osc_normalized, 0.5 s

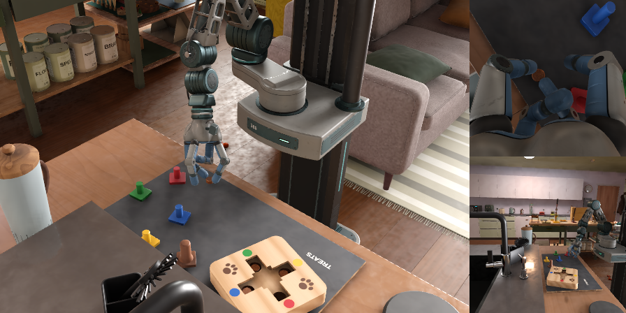R 388 -25 811, 39 34 -85, 32 -92 -22, 12, tips 0 -37 157, 48 0 158, 0 -6 144, 23 0 98. Camera 1205 759 1712, -62 -51 -59, -64 77 0

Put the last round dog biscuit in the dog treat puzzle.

[0.308, 0.550, 0.210, -0.001, 0.002, 0.100, 1.00, 0.000, 0.000, 0.000, 0.000, 0.000, 0.000, 0.000, 0.000, 0.000, 0.000, 0.000, 0.000]
